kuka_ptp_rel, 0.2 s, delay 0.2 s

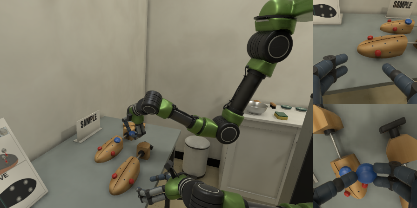R joints -5 13 104 -40 -76 -141, 614 -276 106, 17 -23 -96, -74 62 -28, 22, tips 0 -19 129, 12 20 130, -12 19 130. L joints -4 -12 110 67 -74 32, 527 39 83, 78 -46 -42, -51 -86 -1, 59, tips 0 39 145, 12 -37 146, -12 -37 146. Torso joints 576. Base. Camera 527 564 543, -3 -95 -32, -100 1 5

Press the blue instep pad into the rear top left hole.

R: PTP_REL {A1 -6.41, A2 -1.35, A3 -0.33, A4 -3.24, A5 0.93, A6 2.13}
R: GRIP(6.9)
L: GRIP(59.0)
